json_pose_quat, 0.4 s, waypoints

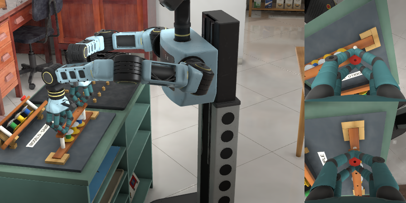R 455 -124 112, 0 1 -100, -86 52 0, 0, tips 19 -5 129, 19 2 128, -19 3 129, -19 -3 129. L 562 86 111, 0 0 -100, 79 62 0, 0, tips 19 4 130, 19 -7 131, -19 -5 130, -19 6 130. Base. Camera 603 1657 947, -22 -87 -43, -97 26 -2
{"right": {"position": [0.455, -0.124, 0.112], "rotation": [0.003, -0.492, 0.870, 0.002], "gripper": 0.000, "thumb": [0.019, -0.005, 0.129], "index": [0.019, 0.002, 0.128], "middle": [-0.019, 0.003, 0.129], "ring": [-0.019, -0.003, 0.129]}, "left": {"position": [0.562, 0.086, 0.111], "rotation": [0.001, -0.437, -0.899, 0.001], "gripper": 0.000, "thumb": [0.019, 0.004, 0.130], "index": [0.019, -0.007, 0.131], "middle": [-0.019, -0.005, 0.130], "ring": [-0.019, 0.006, 0.130]}, "base": [0.000, 0.000, 0.000]}

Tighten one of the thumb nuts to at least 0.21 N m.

{"right": {"position": [0.454, -0.125, 0.112], "rotation": [0.003, 0.002, 1.000, 0.000], "thumb": [0.018, 0.003, 0.125], "index": [0.019, -0.010, 0.121], "middle": [-0.019, -0.012, 0.121], "ring": [-0.019, 0.012, 0.121]}, "left": {"position": [0.562, 0.086, 0.112], "rotation": [0.000, -0.823, -0.568, 0.000], "thumb": [0.019, -0.006, 0.124], "index": [0.019, 0.012, 0.121], "middle": [-0.019, 0.013, 0.121], "ring": [-0.019, -0.011, 0.121]}, "base": [0.000, 0.000, -0.001]}
